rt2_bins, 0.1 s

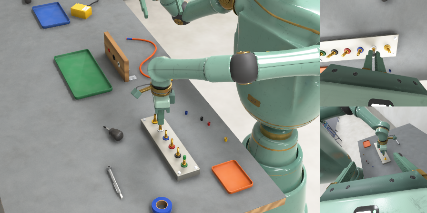R 304 -329 343, 32 82 -48, 94 -35 2, 110. L 453 -129 73, 0 0 -100, -50 -87 0, 9. Camera 1263 976 1238, -46 -63 -63, -81 58 1

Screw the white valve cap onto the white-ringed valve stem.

0 128 128 128 128 128 128 0 128 128 128 128 128 127 241
